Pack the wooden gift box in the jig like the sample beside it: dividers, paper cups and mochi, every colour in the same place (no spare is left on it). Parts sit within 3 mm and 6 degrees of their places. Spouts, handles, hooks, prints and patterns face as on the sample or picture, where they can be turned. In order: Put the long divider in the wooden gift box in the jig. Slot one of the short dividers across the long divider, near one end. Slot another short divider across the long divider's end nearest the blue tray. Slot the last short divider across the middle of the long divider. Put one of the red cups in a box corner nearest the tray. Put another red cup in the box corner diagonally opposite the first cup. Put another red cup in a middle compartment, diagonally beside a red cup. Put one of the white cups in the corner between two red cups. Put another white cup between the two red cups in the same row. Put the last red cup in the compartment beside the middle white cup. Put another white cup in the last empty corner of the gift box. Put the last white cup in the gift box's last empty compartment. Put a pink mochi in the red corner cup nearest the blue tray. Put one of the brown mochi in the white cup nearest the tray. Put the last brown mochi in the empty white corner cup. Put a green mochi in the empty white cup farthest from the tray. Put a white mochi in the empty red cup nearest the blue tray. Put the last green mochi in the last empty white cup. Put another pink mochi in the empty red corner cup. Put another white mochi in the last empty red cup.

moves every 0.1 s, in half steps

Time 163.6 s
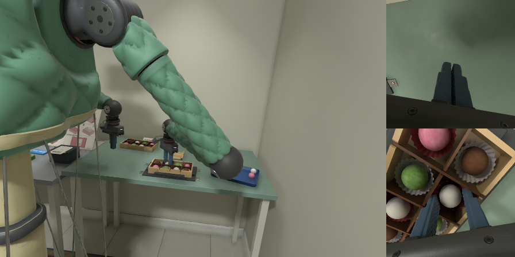C515 R478627527499600500434500575035e536570415 L404607518500600500410500544002e292509554

hold
hold
hold
R498474498 L498502498502500500540
R502446498 L498502498502500500540
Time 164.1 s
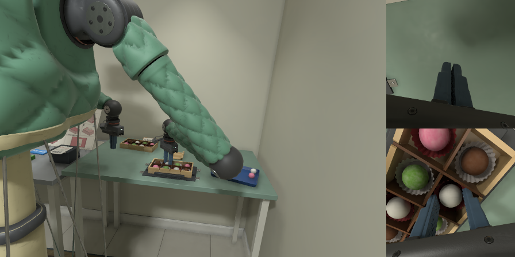C515 R478626527499600500434500575034e537570415 L404607518500600500410500544002e292509554

R528432496 L498500498500500500540
R557436494500500500525 L496500498500500500537
R585458493
R599478492 L498502498
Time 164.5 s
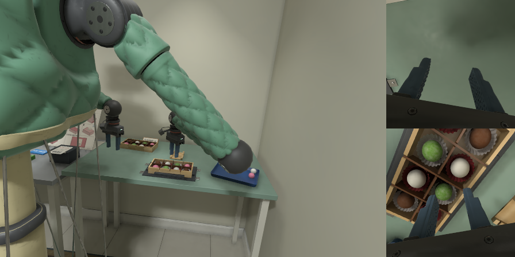C515 R488613526499600500434500575046e544563412 L404607518500600501410499544060e292509554

R611484491
R607484490e548442478
R609486490
R609486490
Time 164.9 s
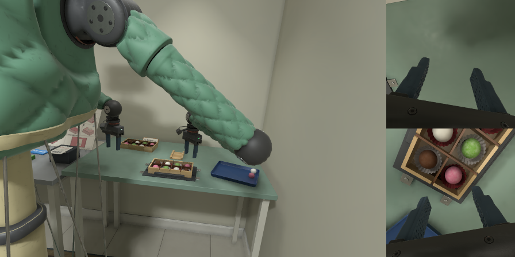C515 R512610524499600500434500575059e555550406 L404607518500600501410499544060e292509554

R605486490
R595486491
R575488494
R548492496
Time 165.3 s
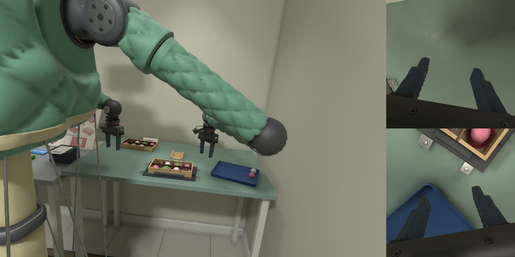C515 R532607523499600500434500575059e561540401 L404607518500600501410499544060e292509554

R520496498
R504500496
hold
R498500498
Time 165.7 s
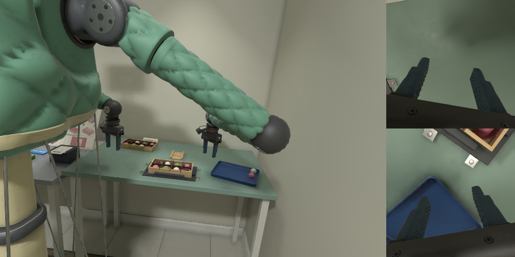C515 R535607523499600500434500575059e562539400 L404607518500600501410499544060e292509554

hold
hold
hold
hold
